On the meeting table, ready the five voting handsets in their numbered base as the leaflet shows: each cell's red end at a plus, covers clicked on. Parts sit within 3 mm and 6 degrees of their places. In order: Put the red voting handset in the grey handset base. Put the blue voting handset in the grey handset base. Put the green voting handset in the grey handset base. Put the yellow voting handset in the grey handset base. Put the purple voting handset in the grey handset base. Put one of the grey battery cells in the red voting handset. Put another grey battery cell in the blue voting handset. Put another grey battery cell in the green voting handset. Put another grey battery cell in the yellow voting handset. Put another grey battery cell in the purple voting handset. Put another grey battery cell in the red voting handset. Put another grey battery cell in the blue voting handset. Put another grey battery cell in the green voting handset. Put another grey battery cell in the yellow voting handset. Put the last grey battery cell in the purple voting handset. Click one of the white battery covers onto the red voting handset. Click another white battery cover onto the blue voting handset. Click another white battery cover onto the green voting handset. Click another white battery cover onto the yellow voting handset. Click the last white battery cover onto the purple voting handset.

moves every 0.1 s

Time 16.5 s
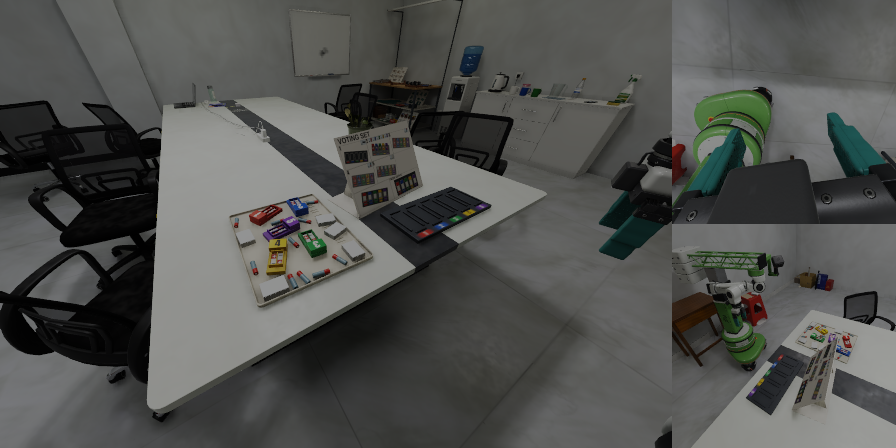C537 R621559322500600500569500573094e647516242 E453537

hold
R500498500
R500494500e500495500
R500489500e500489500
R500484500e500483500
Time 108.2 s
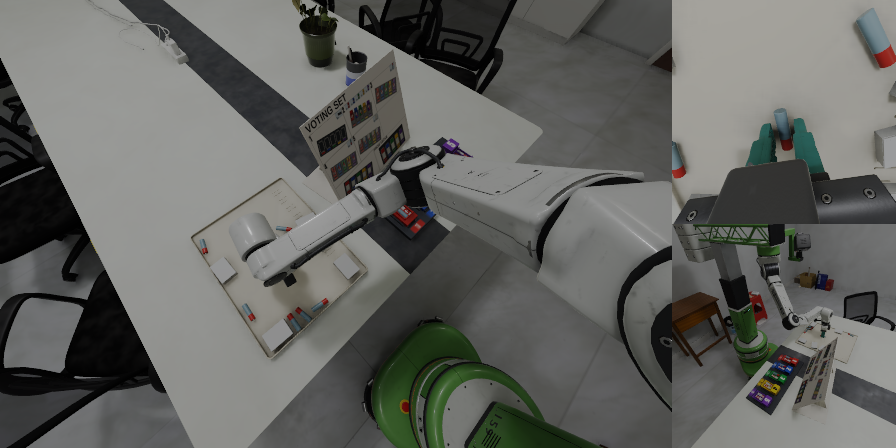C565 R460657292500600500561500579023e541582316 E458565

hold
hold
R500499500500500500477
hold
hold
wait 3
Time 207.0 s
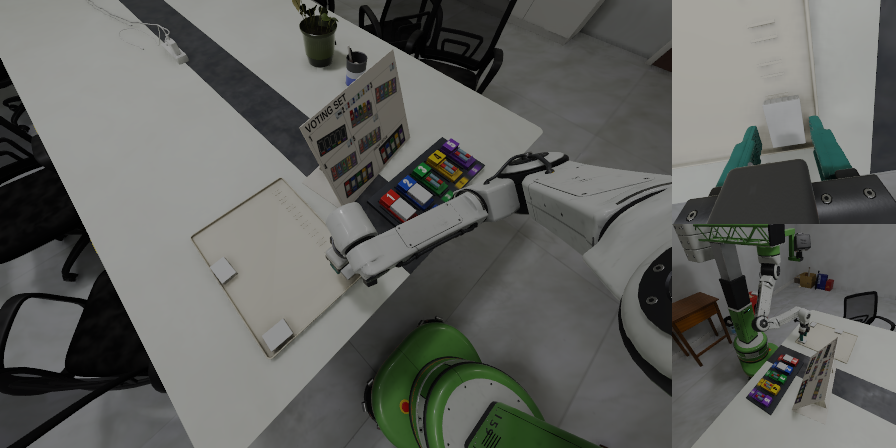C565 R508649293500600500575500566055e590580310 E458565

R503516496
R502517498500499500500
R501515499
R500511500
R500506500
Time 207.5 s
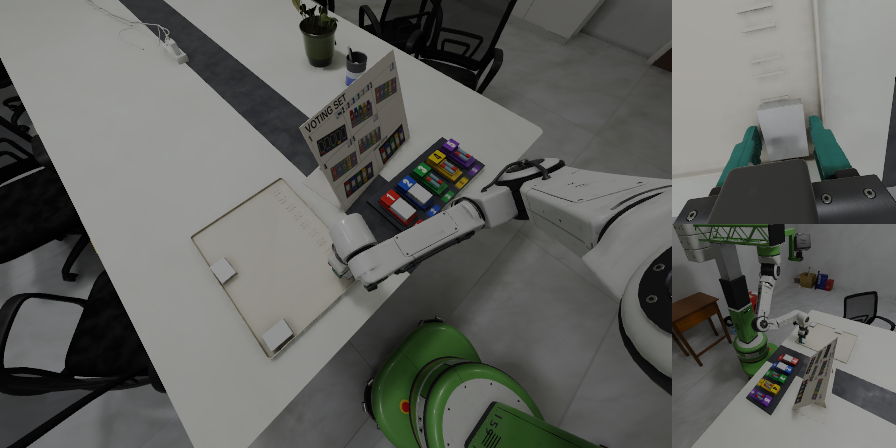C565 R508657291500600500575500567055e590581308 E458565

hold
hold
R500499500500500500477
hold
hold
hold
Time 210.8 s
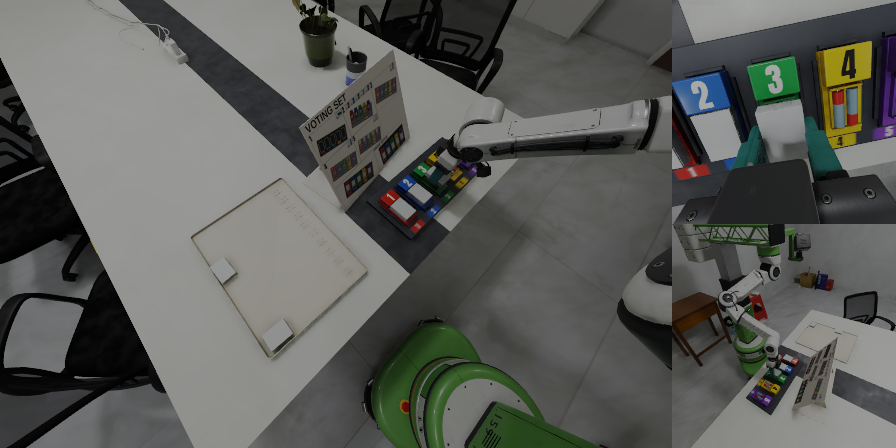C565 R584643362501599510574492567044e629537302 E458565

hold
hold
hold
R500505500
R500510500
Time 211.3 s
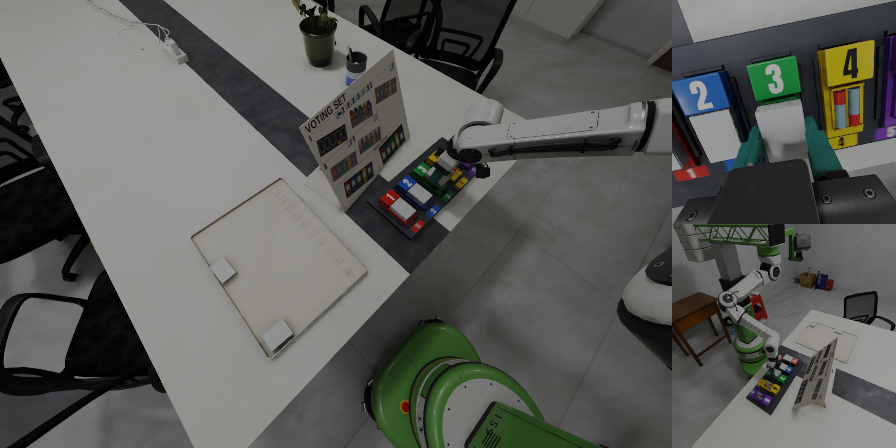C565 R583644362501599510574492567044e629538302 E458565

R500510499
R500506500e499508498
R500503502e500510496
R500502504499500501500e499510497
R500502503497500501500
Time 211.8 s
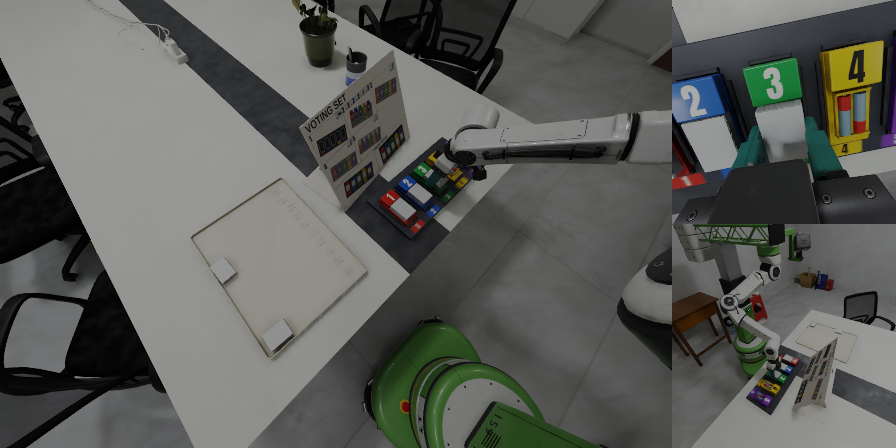C565 R583648363500600509574494567044e628543301 E458565

R500503501495499500500
R500504500494499500500
R500504499494500500500
R500502499
hold
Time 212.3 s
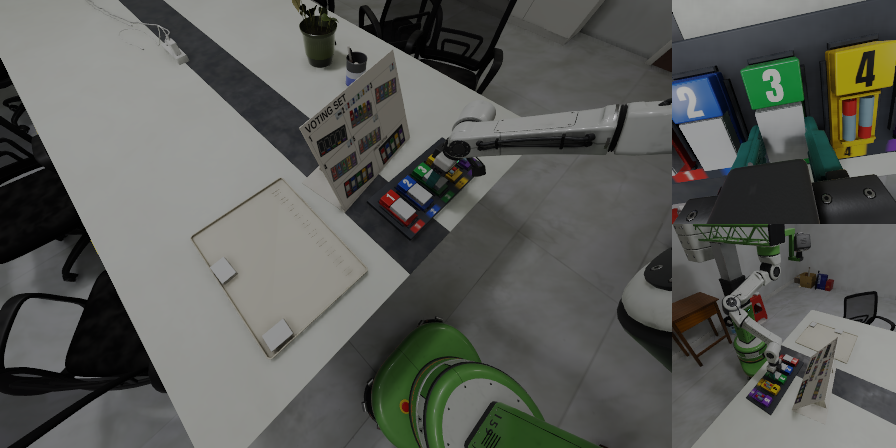C565 R584650363500600500573499568044e625543305 E458565

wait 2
R499503500499500500500
R499507501498500500500
R500508501
R500510500
R500510500
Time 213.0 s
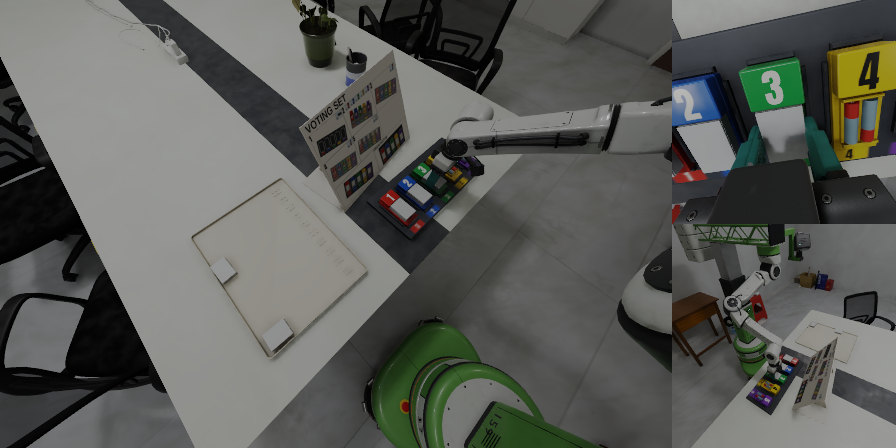C565 R583651363500600499573501568045e624544306 E458565

hold
R500506500
R500502500
R500498500
R500495500
R500495500
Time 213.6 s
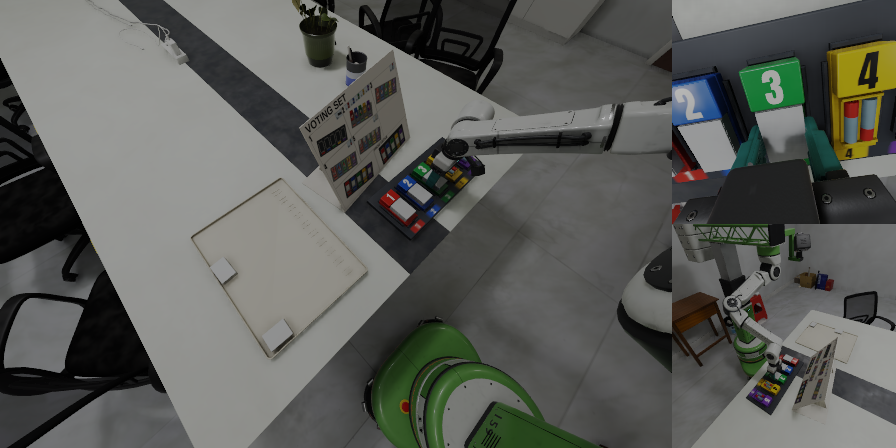C565 R583650363500600499573501568044e625543306 E458565

hold
hold
hold
R499502500
R499504500500500500511
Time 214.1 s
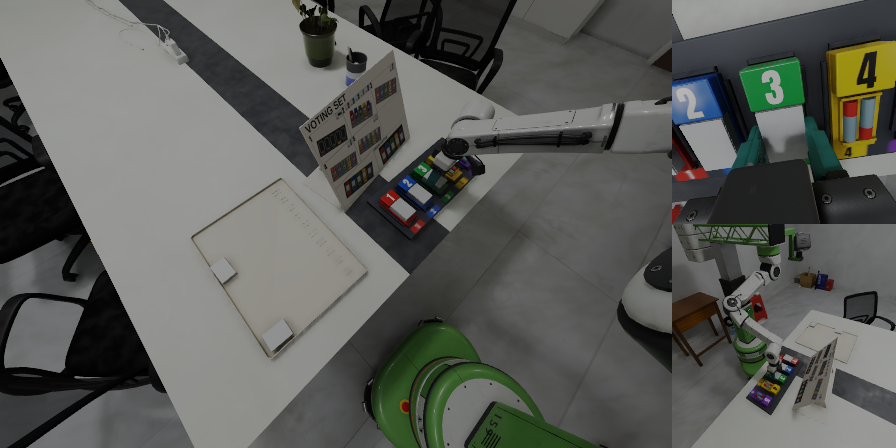C565 R583650363500600499573501568044e625543306 E458565

hold
hold
hold
R501500500
hold
hold
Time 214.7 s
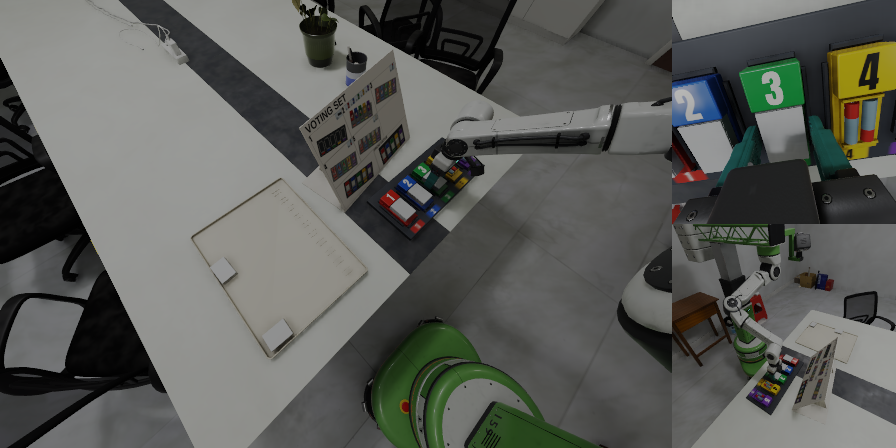C565 R583651363500600499573501568055e624544306 E458565

R500500500
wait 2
R499488499
R494477497
R478471490e504481502
R461473482e499484507
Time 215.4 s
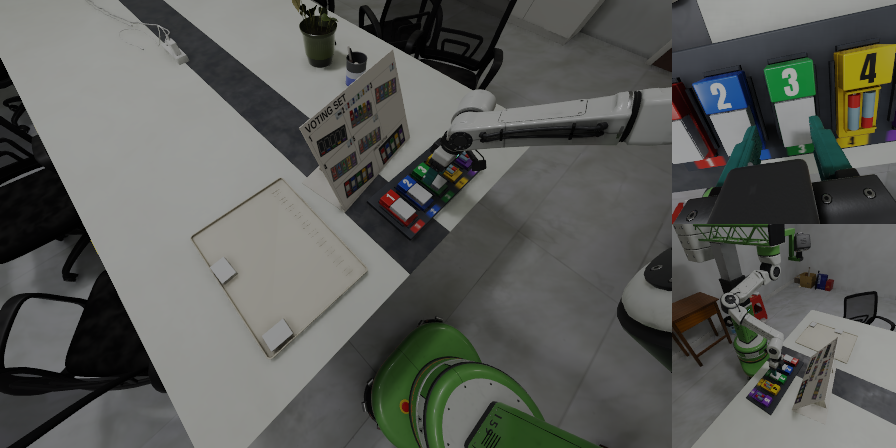C565 R579643361500600499573501568055e626539306 E458565

R448480477
R443490474
R440497472
R440499472e477516518
R440500473500499501500e472517520
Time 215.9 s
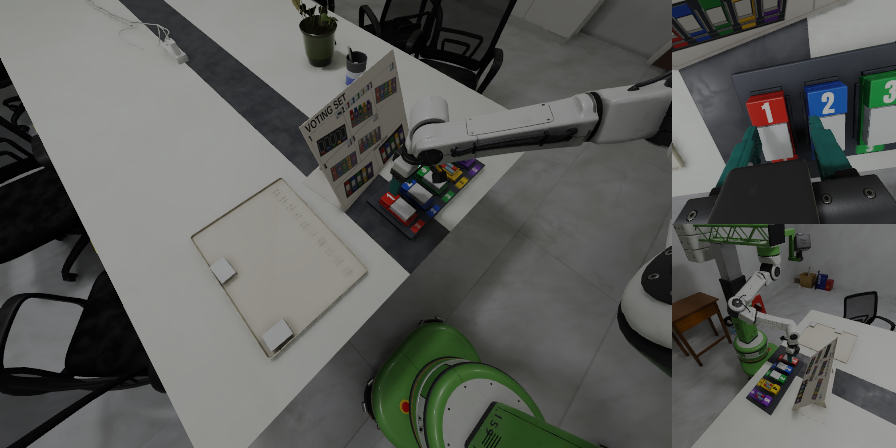C565 R546637346500600499573500568055e618542313 E458565

R441500473e469518520
R441500473e464521520
R440500472500500500500e460521520
R440500472e456521519
R441500473e452520517
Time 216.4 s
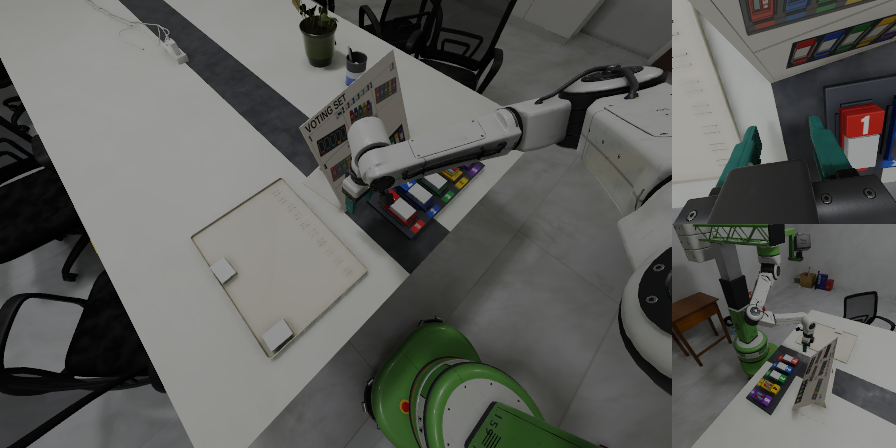C565 R514637332500600499573500569055e598552324 E458565

R441500473e449520515
R441500473e446519512
R441500472e444517509
R441499473e442514506
R440500473e440513502
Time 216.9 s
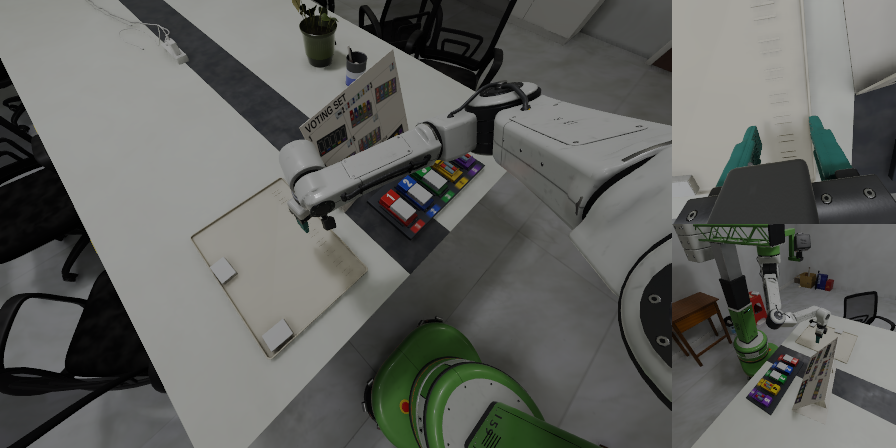C565 R482637317500600499573500569055e569562330 E458565

R440500473e439511498
R441499472501499501500e439509494
R441499473e439506491
R441500473e439504487
R440500473e439501483
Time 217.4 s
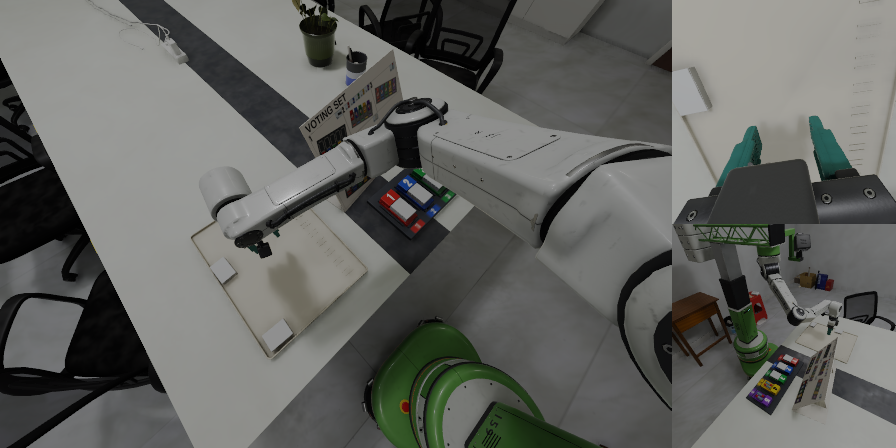C565 R451637303501600500572500569055e536566326 E458565

R440500473e439498479
R441503473e441497474
R445510475e446498470
R452518478e452501467
R469523486
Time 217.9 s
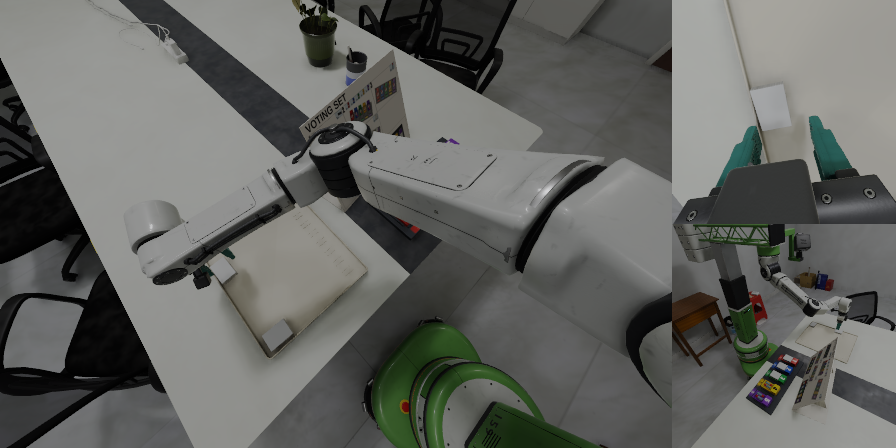C565 R422643289501600500572500569055e505565311 E458565

R485522495
R496513501
R499504501
hold
hold
R500505501500499500500
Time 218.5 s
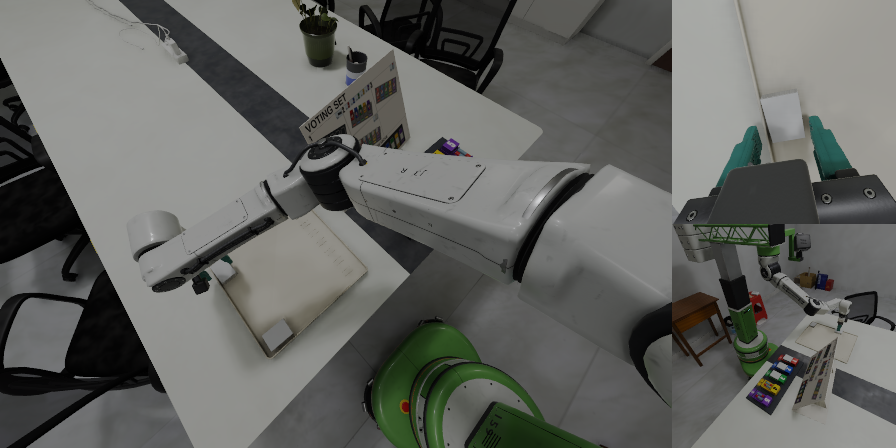C565 R420648289500600500572500569055e501567307 E458565

R500510501
R500513500500499500500
R500513500500499500500
R500512500
R500509500
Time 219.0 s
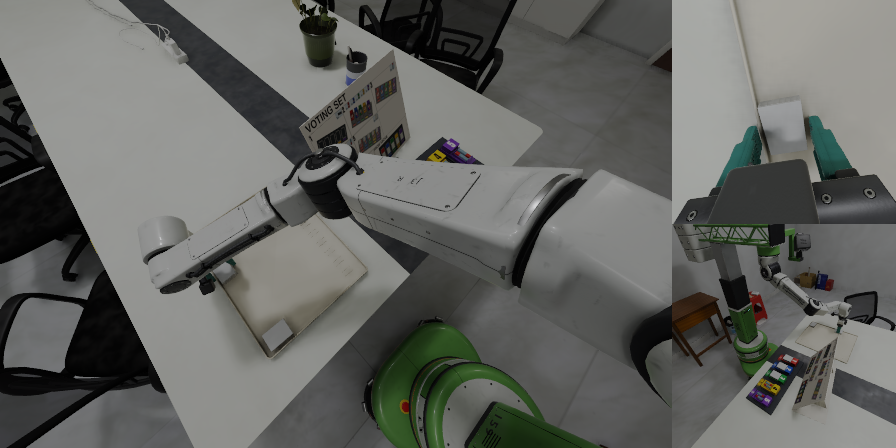C565 R420654289500600500571500571055e501570304 E458565

hold
R500501500
hold
R500500500500500500477
hold
hold
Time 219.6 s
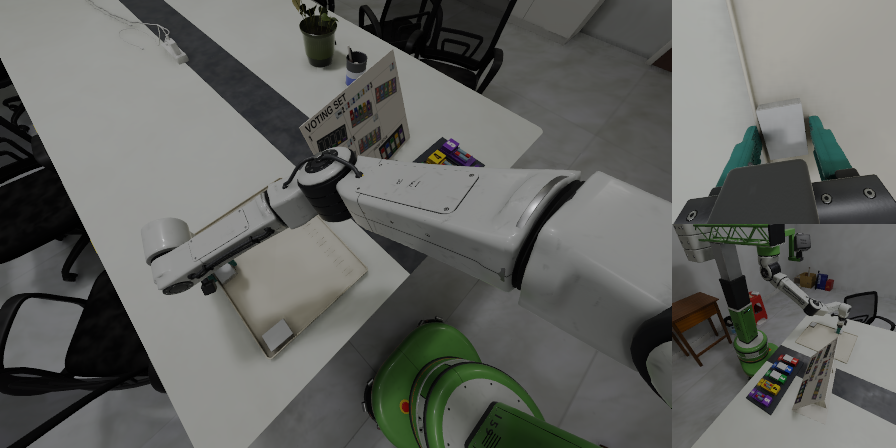C565 R420656289500600500571500570054e500570303 E458565

hold
hold
hold
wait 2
R501489500e501494506
R504477501e505490513
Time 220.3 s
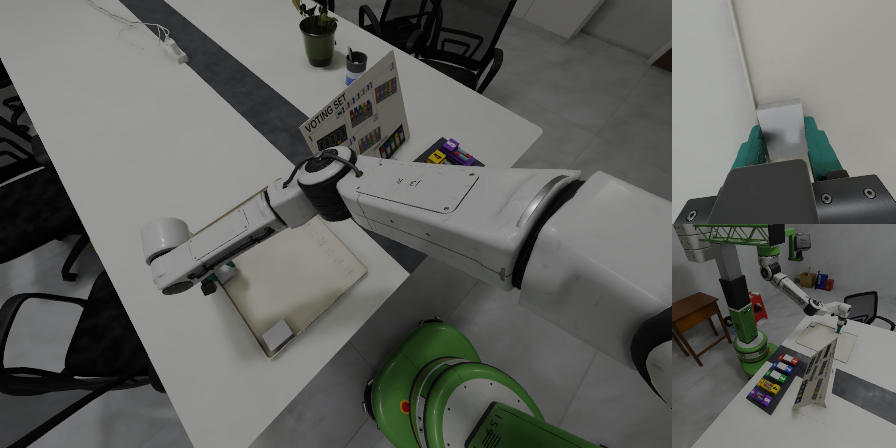C565 R420654289500600500571500571045e501569304 E458565

R514465507e516488524
R526461513e528490531
R540468521e540493534
R550480525501500499500e549497532
R556491527e555501528
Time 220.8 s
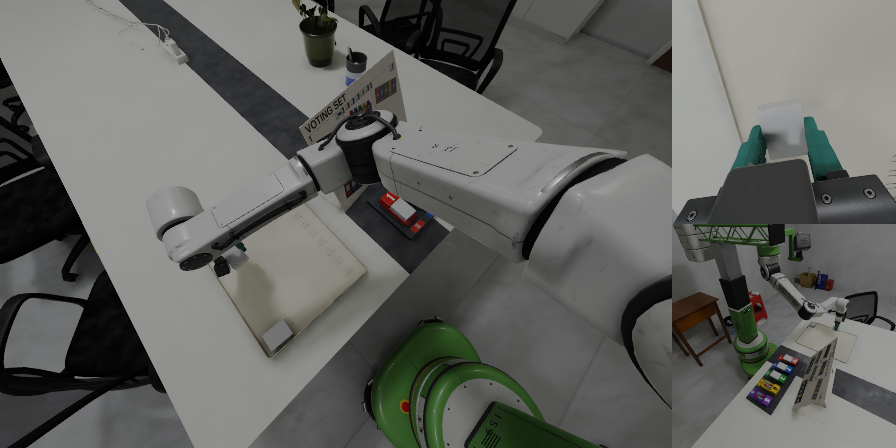C565 R436638297499600501571500571045e518565320 E458565

R558497527501501499500e557502523
R558499528e558500519
R557500529501500499500e559497515
R558500529501500499500e559496511
R558500528e559494507
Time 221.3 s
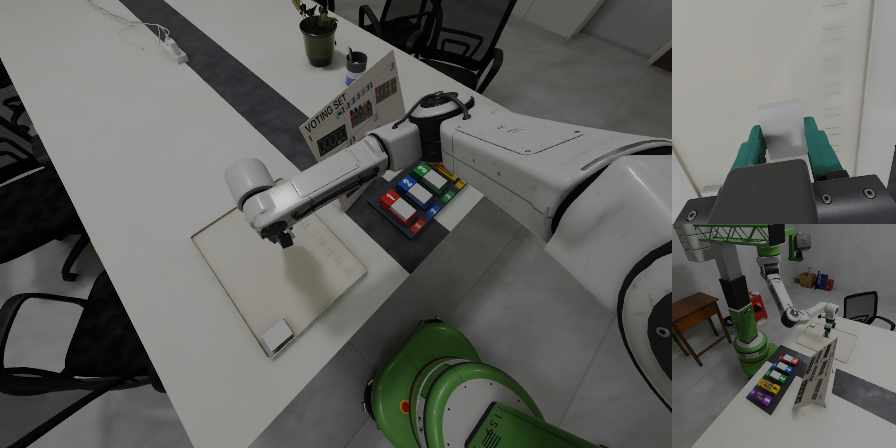C565 R463637310500600502571499570045e549565329 E458565

R557501527501501499500e558491504
R557500528e557488501
R557500528501500500500e557487498
R557500528501500500500e557486494
R557500527501500499500e553484491
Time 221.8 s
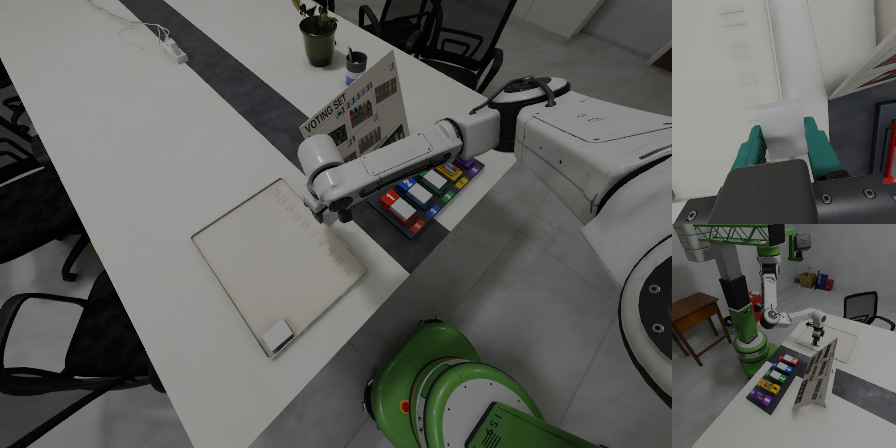C565 R494637325500600504572497570045e580559329 E458565

R557500527501500499500e550482489
R557500528501501500500e548481486
R556499528501501500500e546481484
R556499528e543480482
R557500527501500499500e538481481
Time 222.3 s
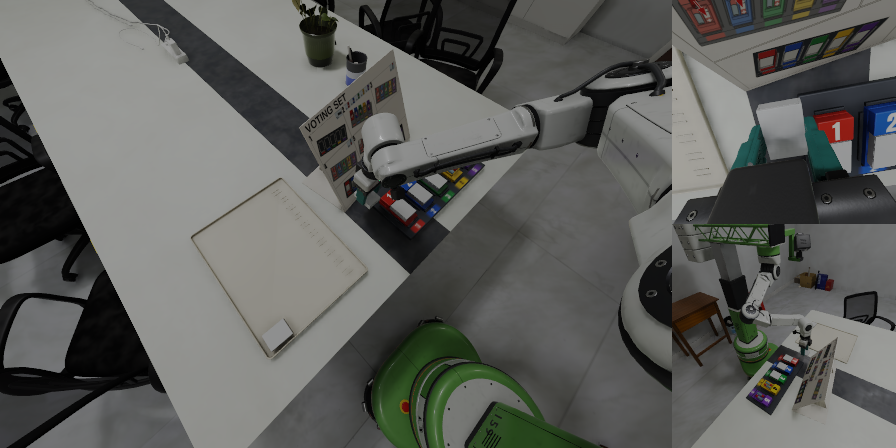C565 R527637341500600506572496569045e606549321 E458565

R557500528502500499500e534481481
R556500528e531481481
R557500528501501500500e527481482
R557499528501501500500e524483482
R557499527e520484484
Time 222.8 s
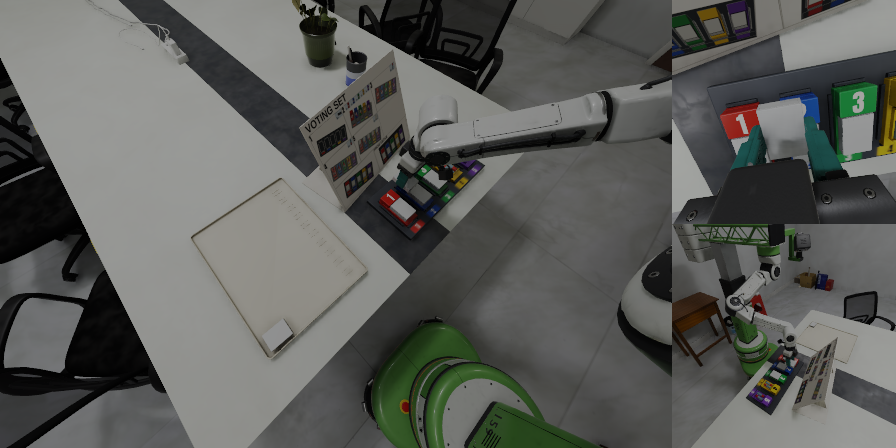C565 R555638355501600508573494568045e622539311 E458565

R556499527501500500500e516484487
R557500528
R556501528501501499500
R554503527
R549506524501500500500e503499496
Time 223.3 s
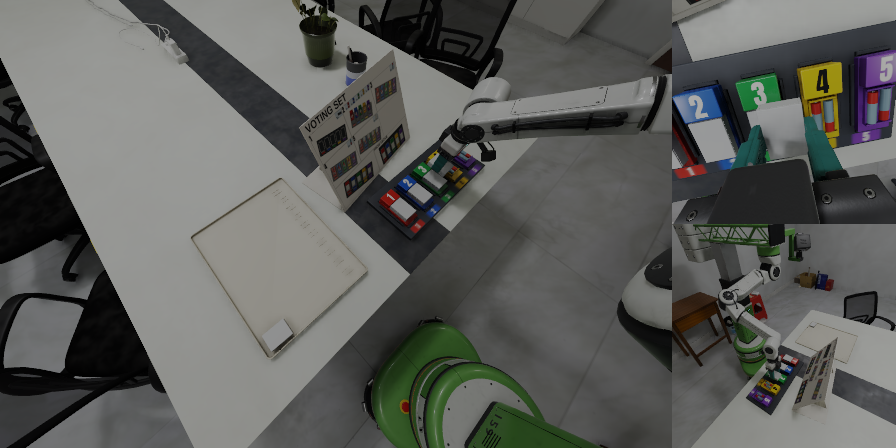C565 R588638371501600509573493568045e628534305 E458565

R536509517501500500500e500503499
R521511509e498506501
R508509503
hold
hold
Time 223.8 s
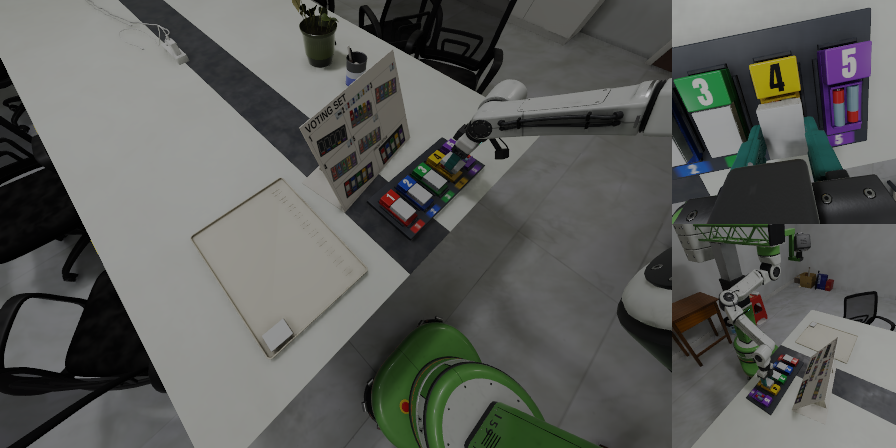C565 R598642376501599510573492568045e627536305 E458565

R500499500
R500500500
R500504500
R500508500
R500509500
R500507500
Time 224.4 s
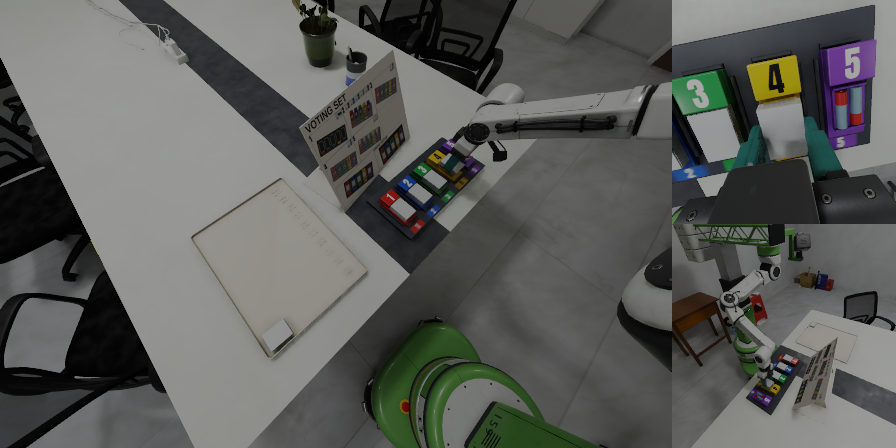C565 R599645376501600510573492568045e627538305 E458565

R499504502
R500501504
R500501503498500500500
R500503501495500500500
R500504500494500500500
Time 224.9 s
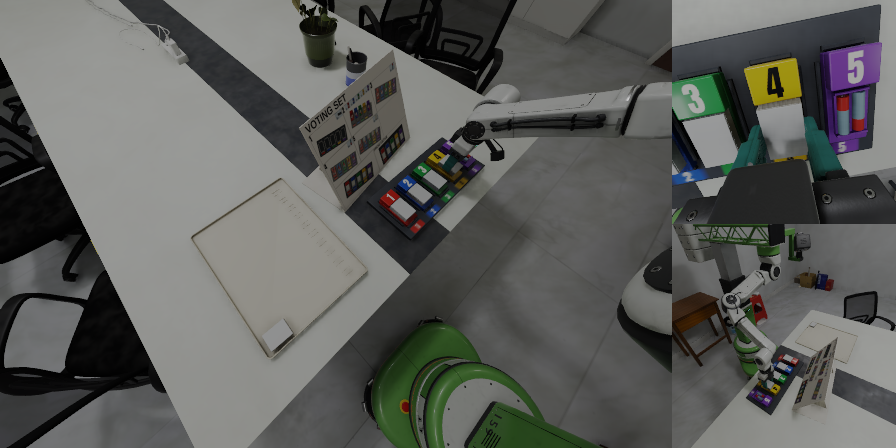C565 R598647377501600508573494568045e624539308 E458565

R500504500494500501500
R500502499
hold
hold
hold
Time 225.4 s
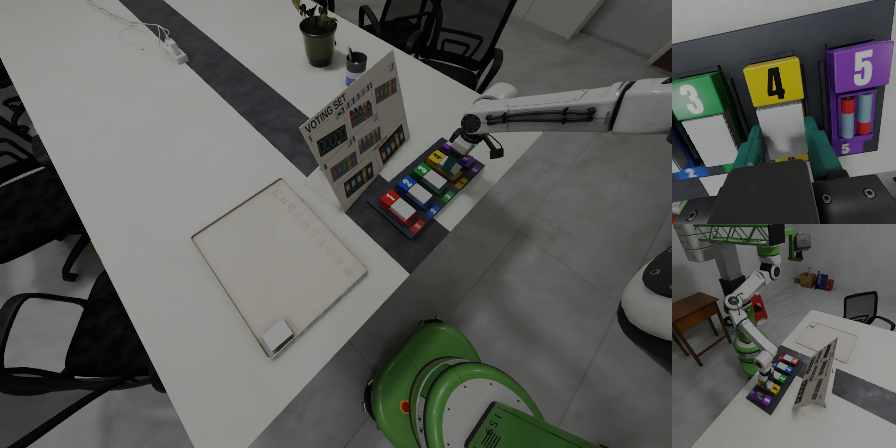C565 R598648376500600501573499568045e622540310 E458565

R500504500499500500500
R500508500498500500500
R500509500
R500509500499500500500
R500510500
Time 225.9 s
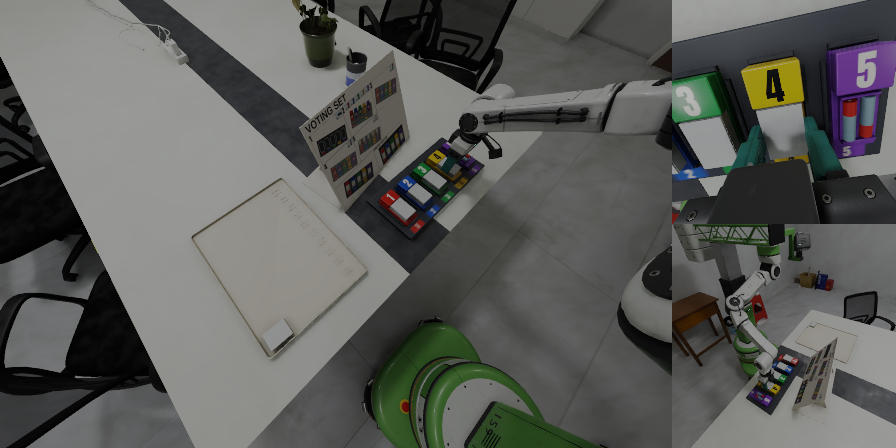C565 R599649377500600499573501568045e621541311 E458565

hold
R500507500
R500502500e498498503
R500498500
R500495500
hold
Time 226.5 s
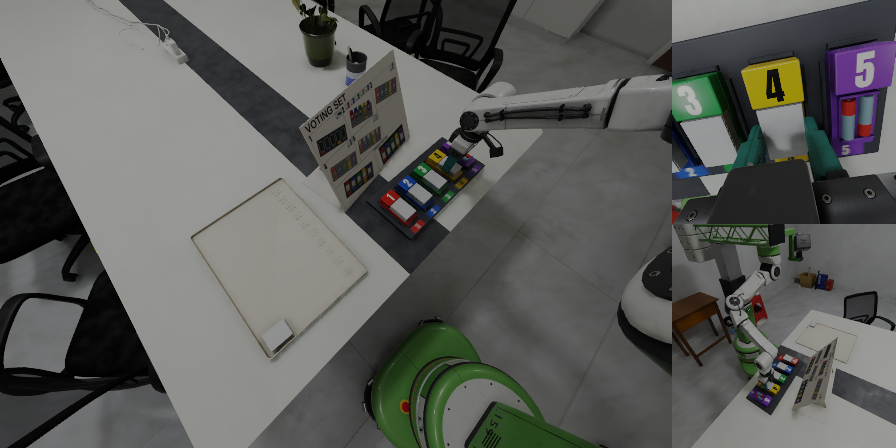C565 R599648377500600499573501568045e621540311 E458565

R500497500
hold
hold
hold
R500502500
R500504500500500500511
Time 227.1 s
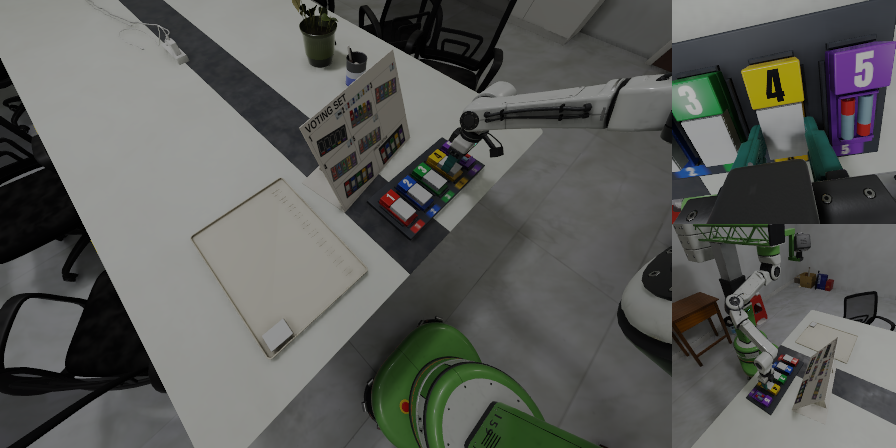C565 R599649377500600499573501568045e621540311 E458565

R500504500
R500501500
hold
hold
hold
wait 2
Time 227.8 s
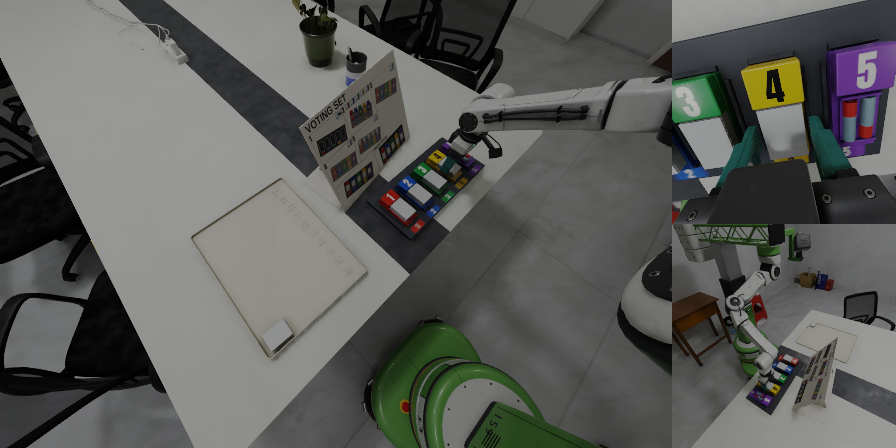C565 R599649377500600499573501568056e621541311 E458565

R498489498
R495479495
R483474483500497500500
R470475471500493500500e512475493
R460483461500490500500
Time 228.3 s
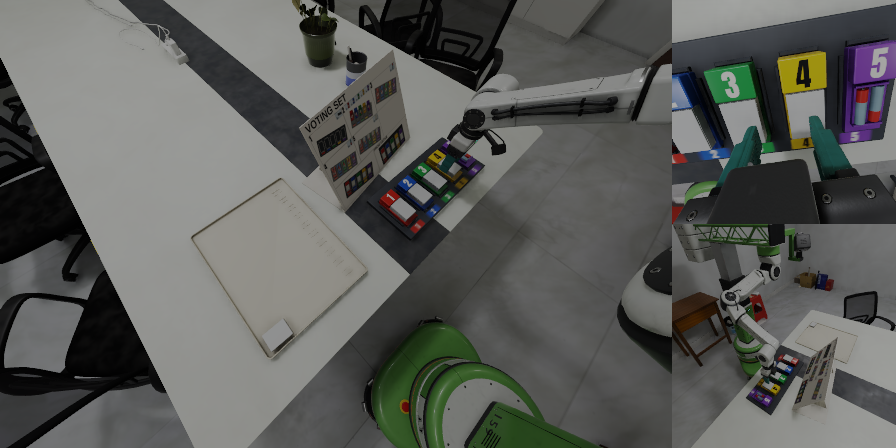C565 R591640370500600499570500572056e625532308 E458565

R456492457500489500500
R454498455500487500500
R454499456500486500500e499501501
R455500456499486500500e495505505
R454500456499485501500e493507507
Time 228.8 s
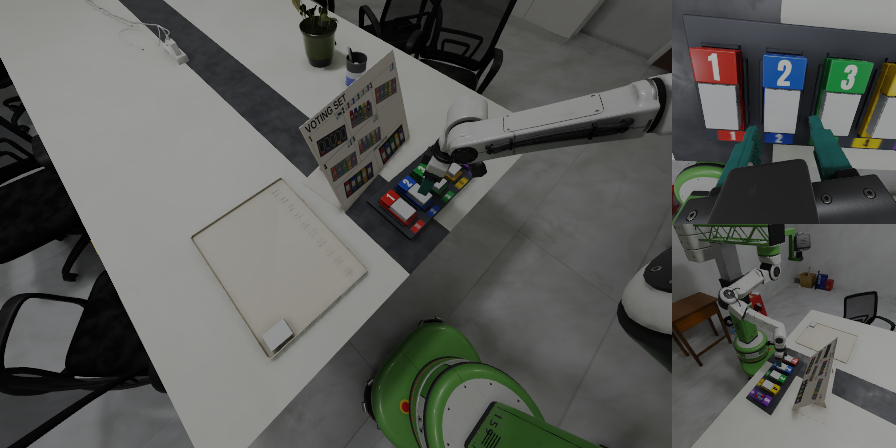C565 R567637347501600500551500586056e626531307 E458565

R454500455500484501500e490511509
R454500455500484500500
R455500456500484500500
R454500456500483500500
R455500456500483500500
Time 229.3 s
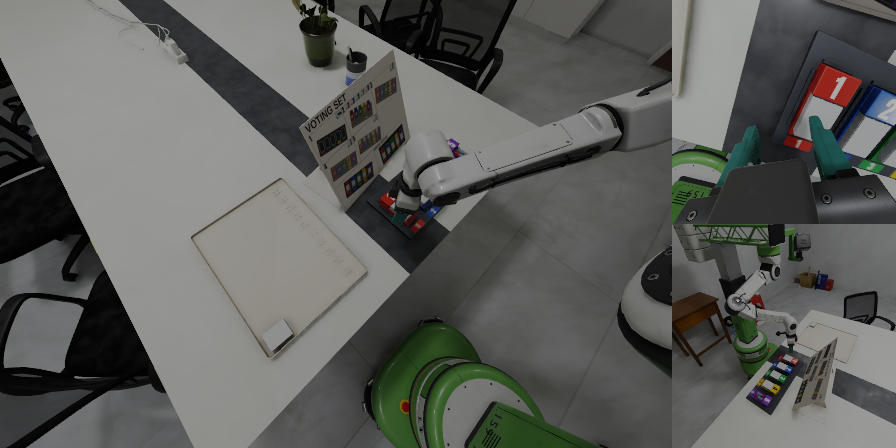C565 R543637323501600500523500597056e618539314 E458565

R454500456499483500500
R455500456499482500500
R454500456500482501500
R454500456500483501500e448525520
R455500455500483500500e441525518
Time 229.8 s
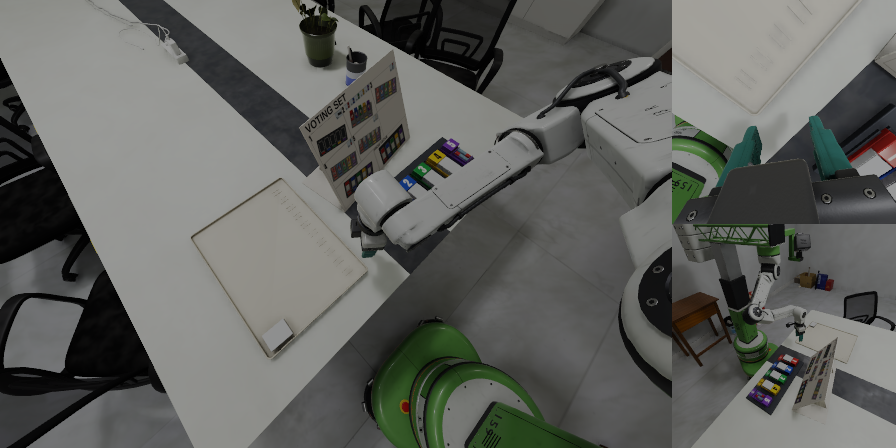C565 R518637300500600500491500600056e595552325 E458565

R455500456500483500500e437525514
R455500456499484500500
R454500456500484500500
R454500456500484500500
R455500456500485501500
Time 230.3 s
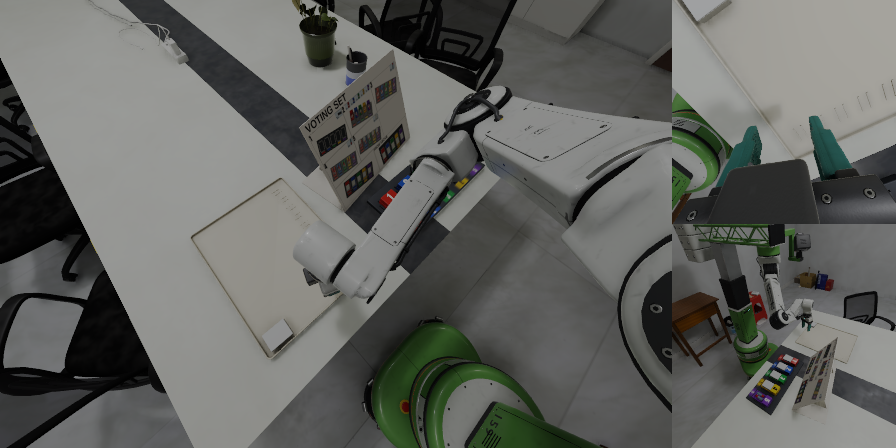C565 R494637276501600500461500592056e559565329 E458565

R455500456500486501500
R454501456500487500500
R455504456499488500500
R459511459499489501500e446510473
R464518465500491501500
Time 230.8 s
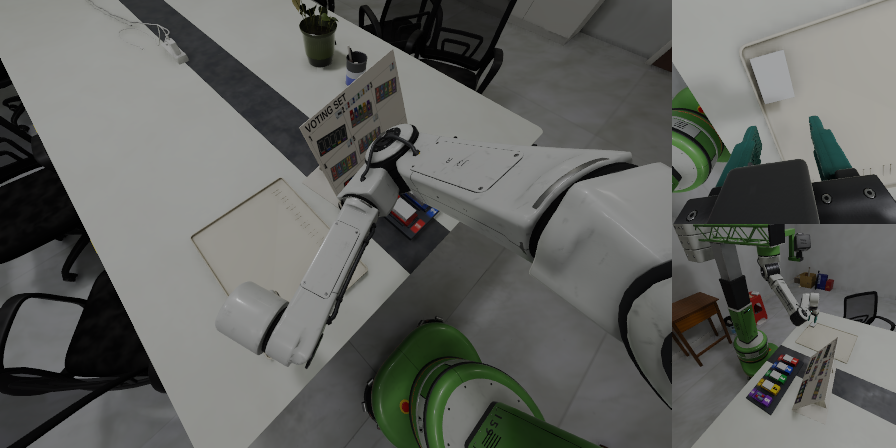C565 R472639255501600500442501581056e526574317 E458565

R477522478500495501500
R489522491500498501500
R497514498
hold
hold
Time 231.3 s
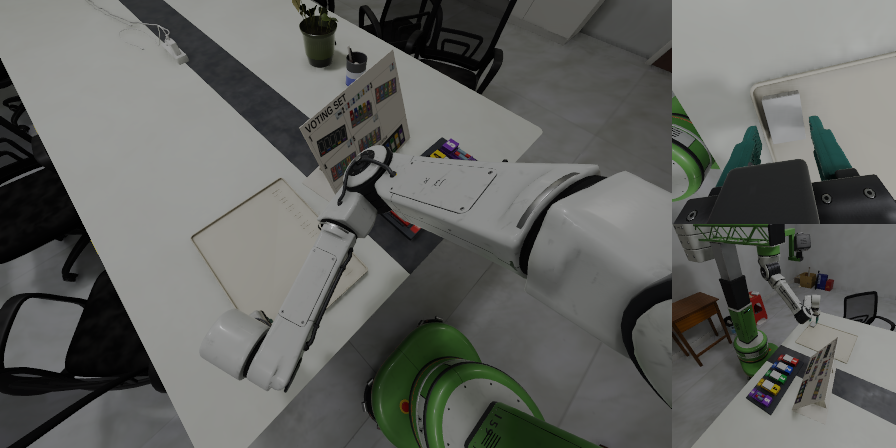C565 R464648247500600500436500577056e519578311 E458565

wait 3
R500499501
hold
hold
R500500500
hold
R500501500
R500505500
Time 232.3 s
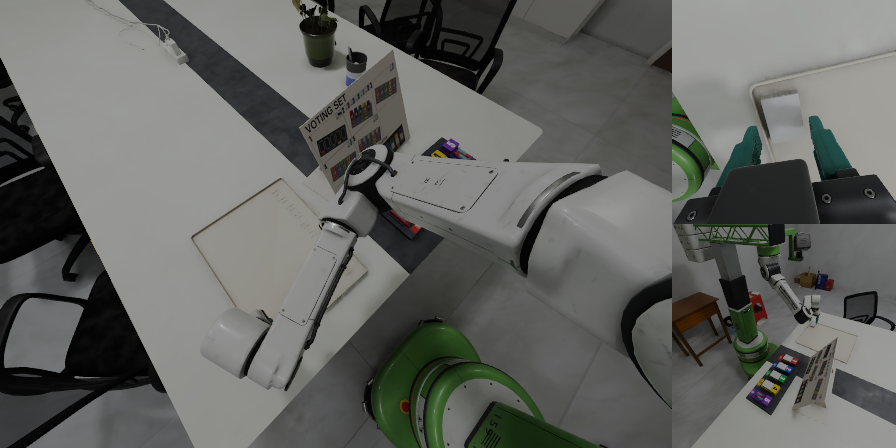C565 R464648247500600500437500577056e519577311 E458565

R500510500
R500513500
R500513500
R500511500
R500509500
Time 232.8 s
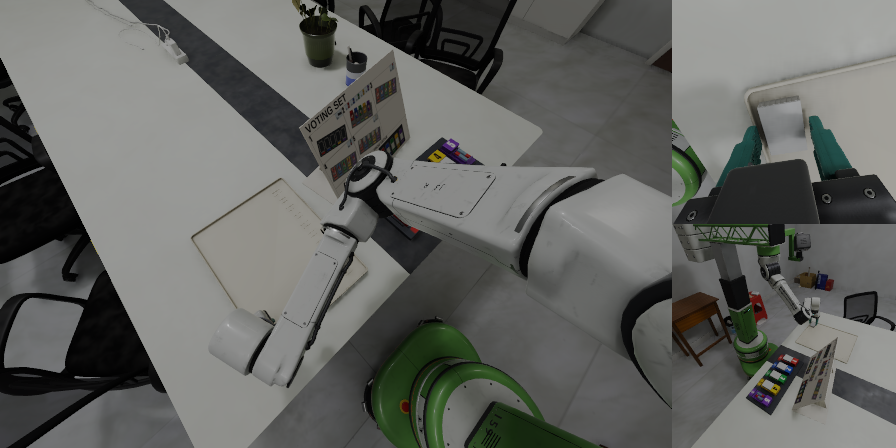C565 R464654247500600500437500577056e520580309 E458565

R500505500
hold
hold
R500500500500500500477
hold
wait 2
